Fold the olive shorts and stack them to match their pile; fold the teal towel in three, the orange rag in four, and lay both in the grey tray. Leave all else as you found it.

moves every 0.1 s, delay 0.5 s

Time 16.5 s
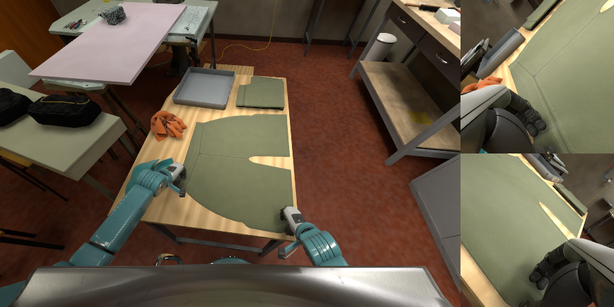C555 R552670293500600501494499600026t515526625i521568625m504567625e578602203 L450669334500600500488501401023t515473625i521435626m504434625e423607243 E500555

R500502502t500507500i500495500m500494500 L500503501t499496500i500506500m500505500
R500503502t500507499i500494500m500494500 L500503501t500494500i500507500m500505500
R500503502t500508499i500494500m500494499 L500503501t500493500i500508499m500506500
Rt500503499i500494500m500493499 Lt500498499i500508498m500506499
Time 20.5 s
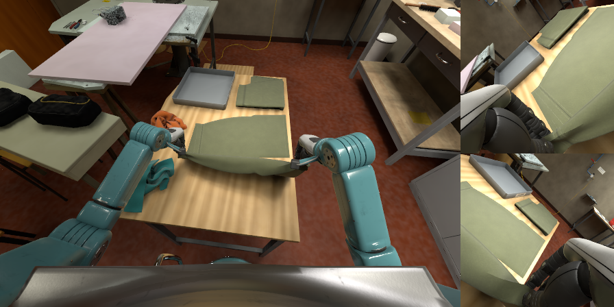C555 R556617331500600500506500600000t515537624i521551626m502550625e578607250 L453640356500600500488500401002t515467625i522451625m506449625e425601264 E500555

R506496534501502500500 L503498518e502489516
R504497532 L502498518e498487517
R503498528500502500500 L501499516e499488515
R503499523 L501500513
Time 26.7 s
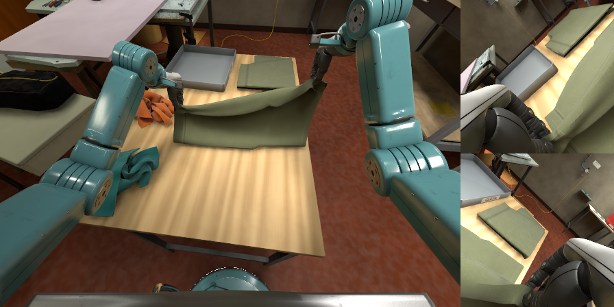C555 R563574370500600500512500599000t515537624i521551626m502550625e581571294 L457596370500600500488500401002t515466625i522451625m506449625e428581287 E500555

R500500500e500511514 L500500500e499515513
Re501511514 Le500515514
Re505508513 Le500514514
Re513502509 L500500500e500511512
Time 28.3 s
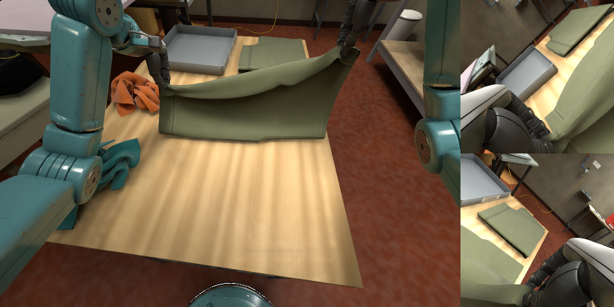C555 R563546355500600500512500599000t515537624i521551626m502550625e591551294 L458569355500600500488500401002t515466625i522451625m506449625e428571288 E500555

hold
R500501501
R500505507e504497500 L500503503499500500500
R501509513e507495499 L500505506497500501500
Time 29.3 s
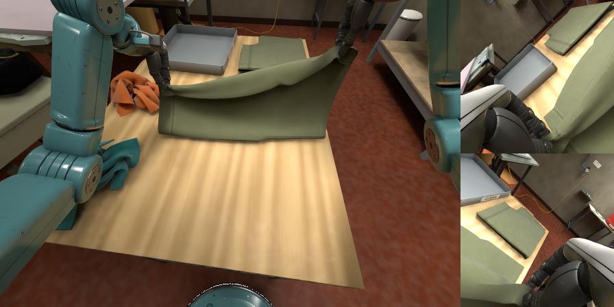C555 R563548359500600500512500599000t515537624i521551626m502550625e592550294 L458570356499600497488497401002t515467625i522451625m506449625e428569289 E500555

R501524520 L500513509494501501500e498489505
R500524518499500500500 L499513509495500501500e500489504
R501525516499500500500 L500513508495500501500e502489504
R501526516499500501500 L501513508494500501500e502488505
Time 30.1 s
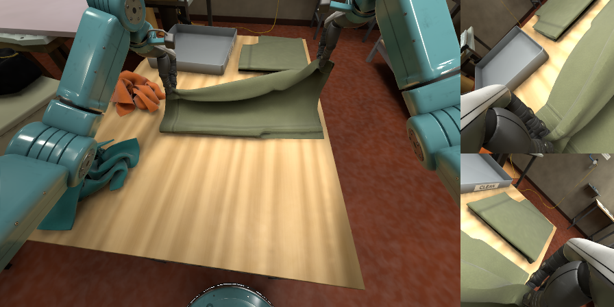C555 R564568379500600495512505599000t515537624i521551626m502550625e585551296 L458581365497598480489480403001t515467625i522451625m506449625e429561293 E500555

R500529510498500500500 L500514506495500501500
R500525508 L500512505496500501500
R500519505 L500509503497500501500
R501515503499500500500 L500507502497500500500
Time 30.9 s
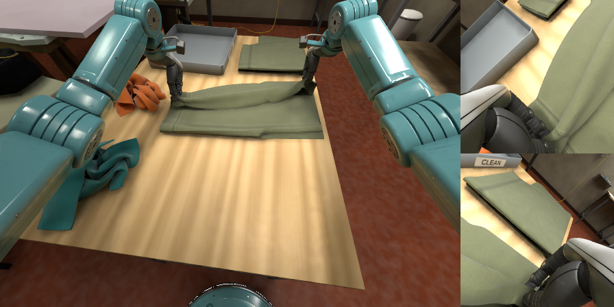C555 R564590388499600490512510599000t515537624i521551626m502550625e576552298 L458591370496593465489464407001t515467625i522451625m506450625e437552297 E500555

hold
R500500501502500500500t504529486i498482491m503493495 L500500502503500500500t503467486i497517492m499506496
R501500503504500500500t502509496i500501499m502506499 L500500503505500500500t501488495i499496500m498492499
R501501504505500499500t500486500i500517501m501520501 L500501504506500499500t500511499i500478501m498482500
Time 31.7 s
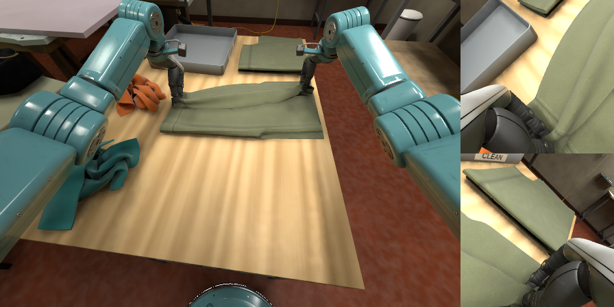C555 R564593389499600492512508599000t515538624i522552626m503552625e576553298 L458592371496594466489466407003t515466625i522449626m505447625e436553297 E500555

R501501504505500499500i500502500 L501500504506500499500i500499500
R501501504504500499500 L500500504506500499500
R500500505505500499500 L500501503507500499500
R500500504505500500500 L500501503507500499500
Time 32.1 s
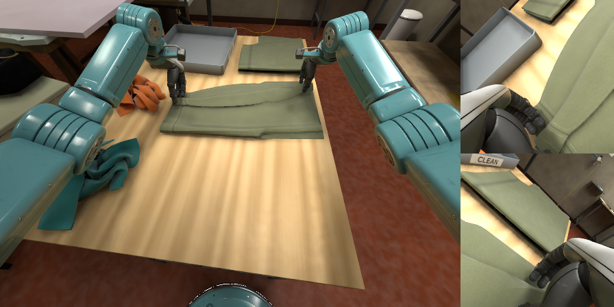C555 R564593391500600499512501599043t515516624i521575625m504574625e577556297 L458592373497597476488475404045t515484624i521424625m504425625e433557295 E500555

R501501504505500500500 L501501504506500499500
R501500504504500499500 L501500504506500499500
R500500504505500499500 L500500504507500499500
R500500504505500499500 L500500504507500499500
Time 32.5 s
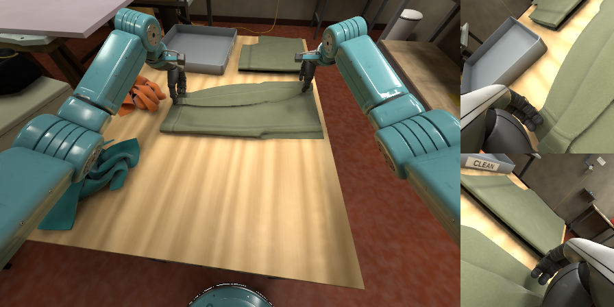C555 R564593393501600506512494599046t515516624i521577625m504577625e578558296 L458593375498599485488485402046t515484625i521423625m504423625e431561294 E500555

R501501504504500499500 L501501503506500499500
R501501503503500500500
hold
R500500500
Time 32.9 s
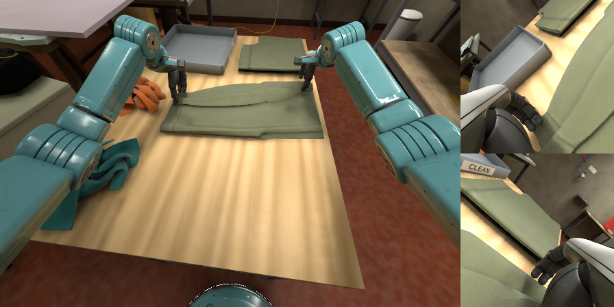C555 R565593395502599513512487598046t515516624i521577625m504577625e580560295 L459593377499600494488494401046t515483625i521423625m504423625e429565292 E500555

hold
R500500500 L500500501501500500500
R501500503502500499500 L500500504502500500500
R501499506505500499500 L501500507504500499500
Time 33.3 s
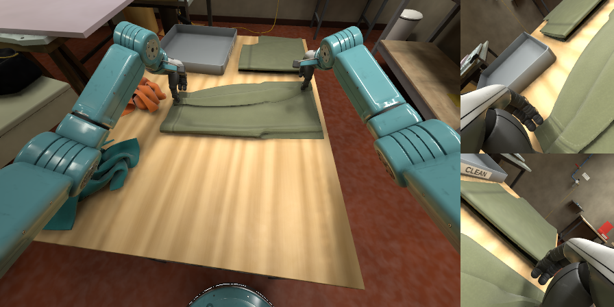C555 R565593396502598518512482598046t515516624i521577625m504577625e580561295 L459593378500600500488500401046t515484625i521423625m504423625e428567291 E500555

R501499508508500499500 L502499511506500499500
R501498510510500499500 L502500513508500499500
R502498512510500499500 L502499515509500499500
R502498513510500498500 L502499515509500499500
R502497514510500498500 L503498516508500499500
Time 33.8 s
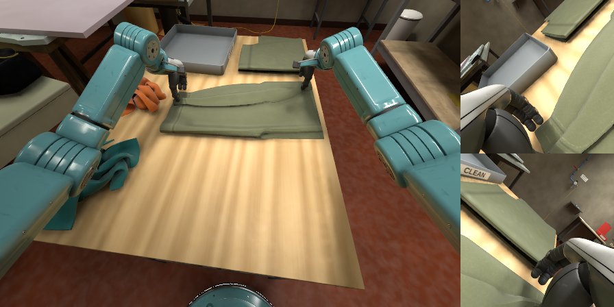C555 R565593398502598521511479597046t515516624i521577625m504577625e580562294 L459593379500600503488503401046t515483625i521423625m504423625e428567290 E500555

R501497514509500499500 L503498517508500499500
R501496513508500499500 L502497516508500499500
R501496511508500499500 L501497513507500499500
R502494509507500499500 L501495510506500499500
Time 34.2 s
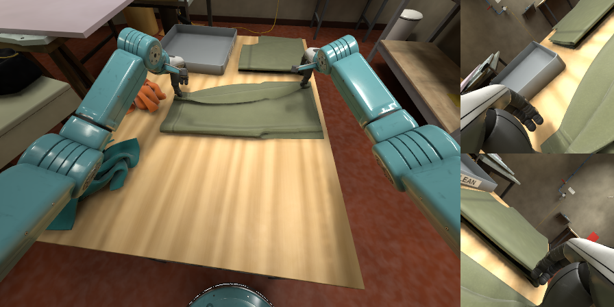C555 R566592403504594534511465593046t515516624i521577625m504577625e580563294 L460592386502599515488515402046t515484625i521423625m504423625e429568290 E500555

R501492507505500500500 L501493507505500499500
R501488505503500500500 L501489505504500499500
R500486504503500499500 L501486505504500500500
R500485503 L501484504503500500500
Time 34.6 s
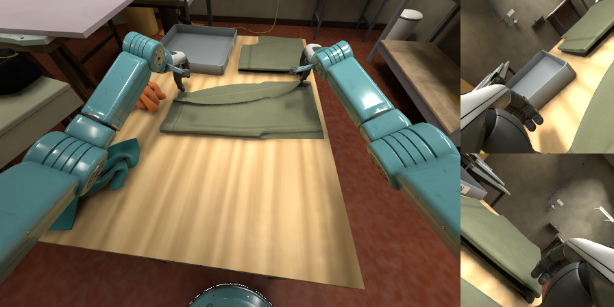C555 R566590409506589546510454588046t515516624i521577625m504577625e577563295 L460591393503597525488525404046t515483625i521423625m504423625e431567291 E500555

R500485502502500500500 L501485502502500500500
R500487501 L500487501502500500500
R501491501501500500500 L499491500
L500495500
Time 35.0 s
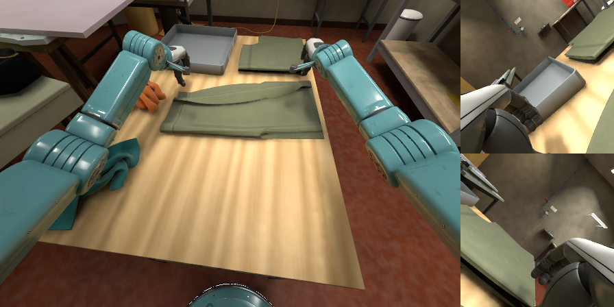C555 R567586412506586551510449585046t515516624i521577625m504577625e577561295 L461587396504595531489531406046t515483625i521423625m504423625e432566292 E500555

R500498500
hold
hold
R498499492t500497500i500503500m500503500 L501499490502500499500t500502500i500498500m500498500
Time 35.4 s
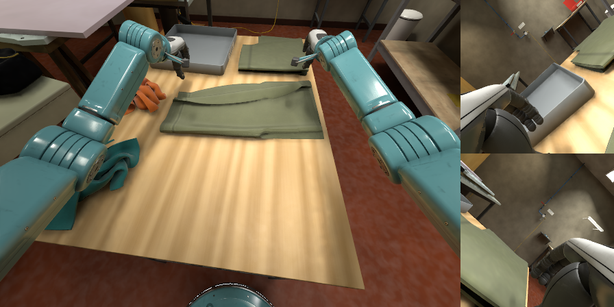C555 R567580412506585553510447584046t515516624i521577625m504577625e577560296 L461581396504594534489534407046t515483625i521423625m504423625e431564292 E500555

R496498482t500492500i500509500m500508500 L503497479503500499500t500508500i500492500m500492500
R495498473499500500500t500488500i500512500m500512500 L505496469505500499500t500512500i500488500m500488500e481524483
R493498470498500500500 L506496465506500499500
R492499470 L506498465506500499500m500495500
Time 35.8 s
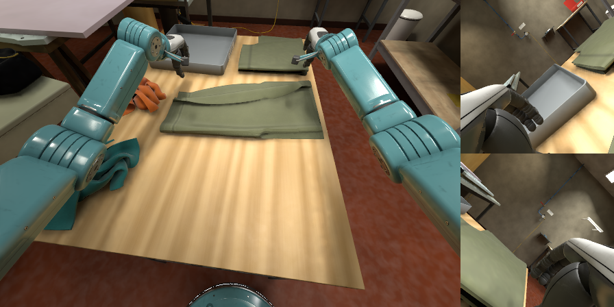C555 R567580412506585553510447584046t515516624i521577625m504577625e577560296 L461581396504594534489534407046t515483625i521423625m504423625e431564292 E500555

R492501472498500501500 L506500468505500499500
R493504475 L506503472504500499500
R493508478498500500500 L505508475503500500500
R494516483 L504516481
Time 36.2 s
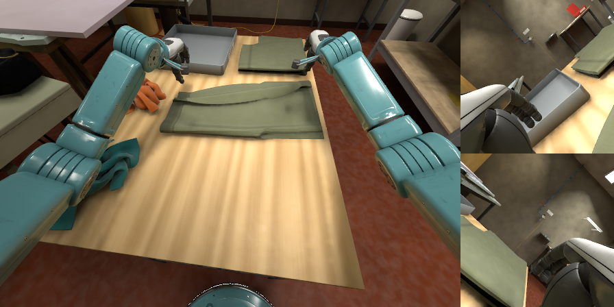C555 R565579402506585552510448585067t515506624i521588625m504588625e584568290 L463579385505591540489541409066t515493625i521412625m504412625e424574286 E500555

R495522487e504512489 L503522486
R497523491e504511490 L503522490
R498518494e502509493 L502518493
R498512497500500500500e500506496 L501517495
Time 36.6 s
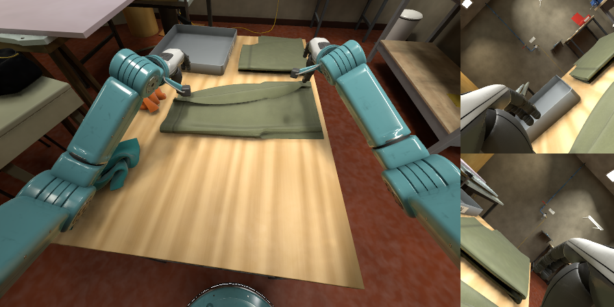C555 R562580391506586550510450586070t515504624i521589625m504589625e588575285 L466580373506588546489547412070t515496625i521411625m504411625e421583278 E500555

R499494502 L499499500500500500500
hold
hold
hold
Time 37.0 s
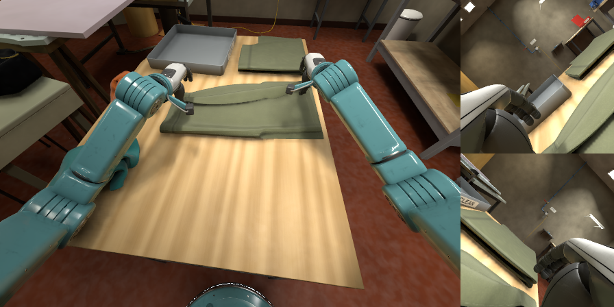C555 R560589387506587550510450586070t515504624i521589625m504589625e589579281 L466586369505588547489548413070t515496625i521411625m504411625e420587273 E500555

hold
L500501501e496497502
Le491493503
L499499501e488490504
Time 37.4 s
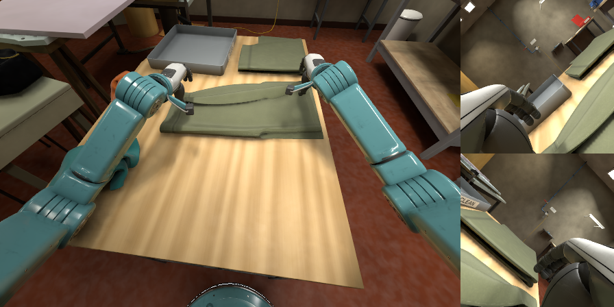C555 R560588388506587550510450586070t515504624i521589625m504589625e589579281 L466586369505588548489548413070t515496625i521411625m504411625e420586274 E500555

Le490491502
hold
hold
hold
hold
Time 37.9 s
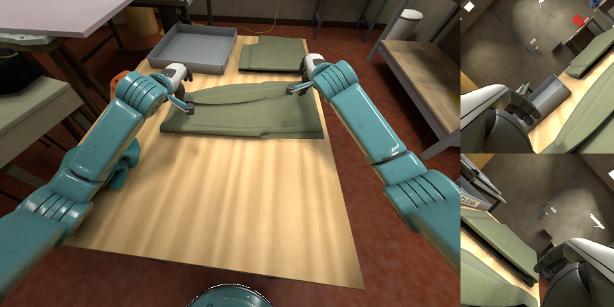C555 R560587387506587550510450586070t515504624i521589625m504589625e590578281 L467586369505588547489548413070t515496625i521411625m504411625e417584274 E500555

Le495496502
Le486486505
L500499500e480478508
Le479474509
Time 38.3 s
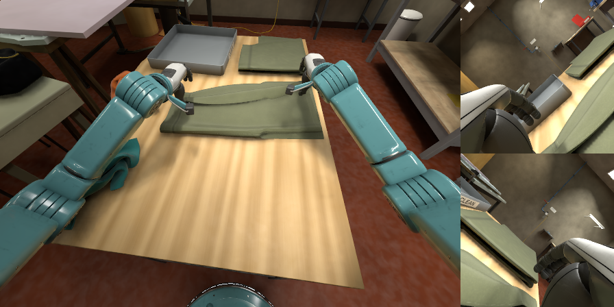C555 R560587388506587550510450586070t515504624i521589625m504589625e590579281 L467586369505588547489548413070t515496625i521411625m504411625e416583275 E500555

Le481473509
Le484472508
L500500500e486472508
Le488472508
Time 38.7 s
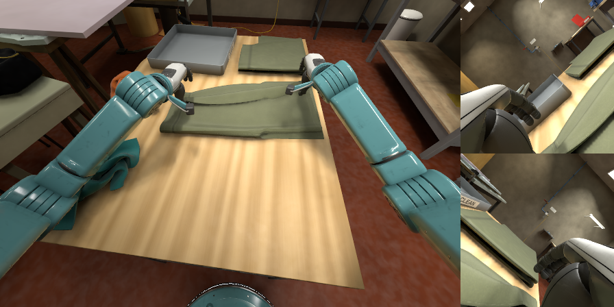C555 R560587388506587550510450586070t515504624i521589625m504589625e590579281 L467586370505588548489548413070t515496625i521411625m504411625e411578277 E500555

Le491475507
hold
hold
hold
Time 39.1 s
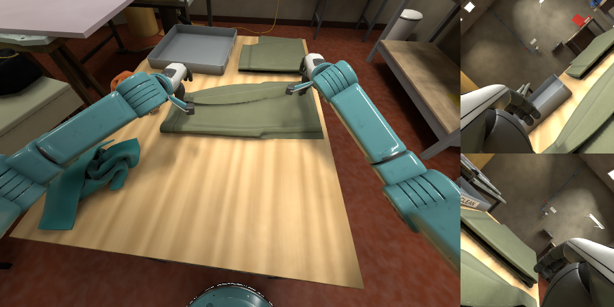C555 R560587388506586550510450586070t515504624i521589625m504589625e590579281 L467586370505588548489548413070t515496625i521411625m504411625e404567280 E500555

hold
hold
R501503502 L499505501
R503506504 L499509502
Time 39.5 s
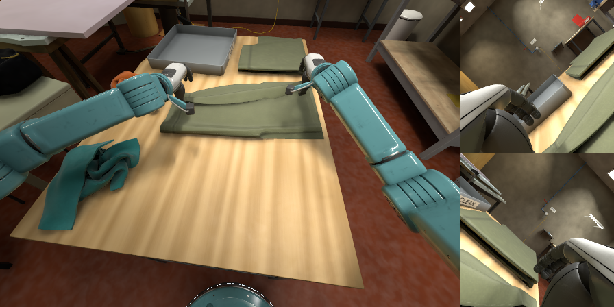C555 R560588388506587550510450586070t515504624i521589625m504589625e590579281 L467586369505588547489548413070t515496625i521411625m504411625e402560282 E500555

R504507507 L499512503
R504506509 L499510505499500499500
R503504512 L501506508
R502502514 L502502511
R501500516 L504500514
R501500517 L504500517
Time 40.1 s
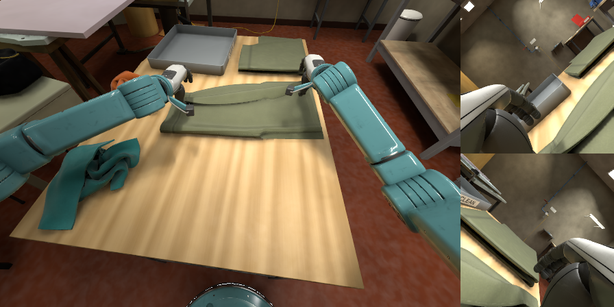C555 R561589389506587550510450586070t515504624i521589625m504589625e589579281 L466588370505588547489548413070t515496625i521411625m504411625e402562282 E500555

R500500516 L506500517e512495510
R500500515 L505500517
R500499515 L505499516
R501499514 L504499515
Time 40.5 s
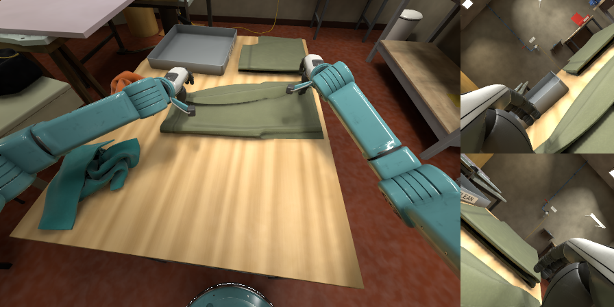C555 R562590394506587550510450586070t515504624i521589625m504589625e586576285 L467591374506588546490547412070t515496625i521411625m504411625e405562283 E500555

R501499512 L504498513
R500498510 L504498511
R500498507 L503499509
R501499505 L503499507
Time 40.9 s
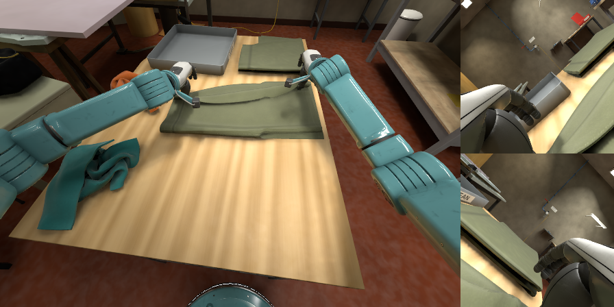C555 R562590401506587550510450586070t515504624i521589625m504589625e582572289 L469590381506588546490547412070t515496625i521411625m504411625e410560287 E500555

hold
hold
hold
R500500500
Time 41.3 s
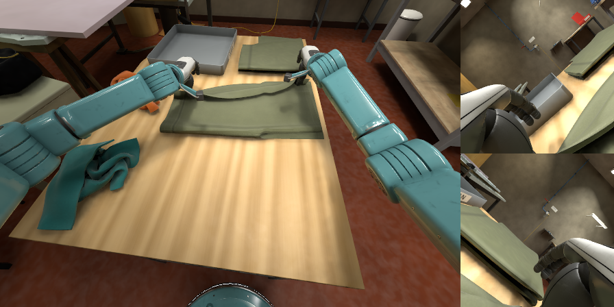C555 R562590406506587550510450586070t515504624i521589625m504589625e579568292 L470590386506588546490547412070t515496625i521411625m504411625e415559289 E500555

hold
hold
hold
hold
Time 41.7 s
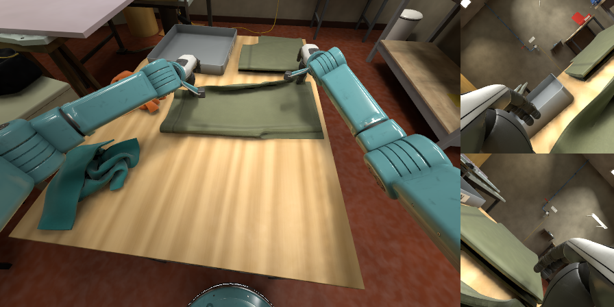C555 R562589407506587550510450586070t515504624i521589625m504589625e578568292 L471589388506588547490547412070t515496625i521411625m504411625e415559290 E500555

hold
R497500501 L503500502501501500500
R494500501501499500500 L508500504502502500500
R490500502502498500500 L513500506503503500500
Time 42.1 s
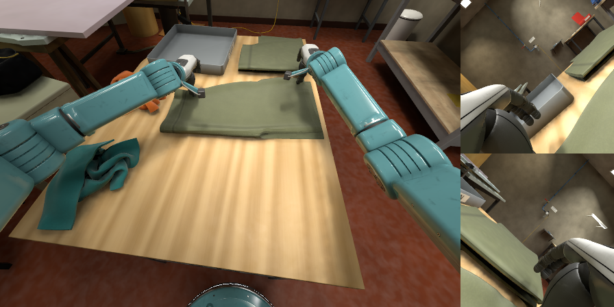C555 R563589407506587550510450586070t515504624i521589625m504589625e578568292 L471589388506588547490547412070t515496625i521411625m504411625e415559290 E500555

R488500502502498500500 L515500507503504500500
R486500502502498500500 L516500507503505499500
R486500501502498499500 L516500507504505499500
R487500501502498499500 L517500507504504499500
R488500501502498500500 L517500507504504499500
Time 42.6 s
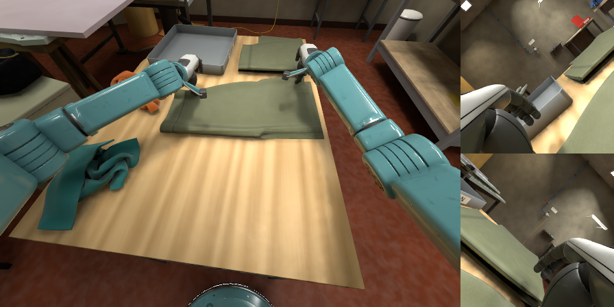C555 R560589407505586551509449585070t515504624i521589625m504589625e577568292 L474589389507587549488549414070t515496625i521411625m504411625e418560291 E500555

R487500500503498500500 L517500507503504499500
R487500499503498500500 L517500507503504499500
R487500499503498500500 L517499507503503499500e515497504
R487500499503498500500 L517499506503503499500
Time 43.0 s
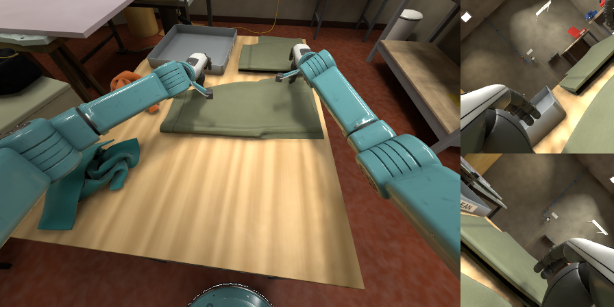C555 R555589408504584554506446584070t515504624i521589625m504589625e574568293 L481589393511585552482553417070t515496625i521411625m504411625e423560292 E500555

R487500499503498500500 L517499507503504499500
R488499500503498500500 L517500507503504499500
R488500502503498500500 L517500508503503499500
R488500504503498500500 L516500509503503499500
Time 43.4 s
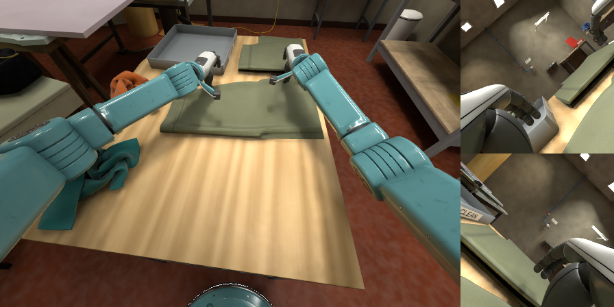C555 R549589408503582557504443582070t515504624i521589625m504589625e572570292 L488589396515582555479557421070t515496625i521411625m504411625e429560294 E500555

R488500507503498500500 L517499512503503499500
R489499509503498500500 L517499513503502499500
R491499508503498500500 L515499511503502499500
R494499506503499500500 L510499507503501499500
